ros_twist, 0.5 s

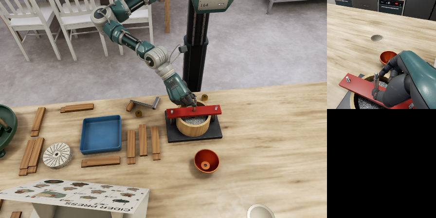R 531 -127 179, 0 57 -82, 99 9 6, 16, tips 15 26 124, 15 71 126, 6 43 72, -10 40 65, -21 39 58. Base. Camera 1123 -265 903, -61 2 -79, 7 100 -3

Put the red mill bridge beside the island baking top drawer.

twist: {linear: {x: 0.003, y: -0.002, z: -0.040}, angular: {x: 0.10, y: 0.14, z: -0.09}}
gripper: {position: 0.039}
thumb: {thumb_x: 0.000, thumb_y: -0.027, thumb_z: 0.001}
index: {index_x: 0.001, index_y: 0.028, index_z: 0.000}
middle: {middle_x: 0.000, middle_y: 0.001, middle_z: 0.005}
ring: {ring_x: 0.000, ring_y: 0.000, ring_z: 0.000}
little: {little_x: 0.000, little_y: 0.000, little_z: 0.002}
cmd_vel: {linear: {x: 0.000, y: 0.000}, angular: {z: 0.000}}
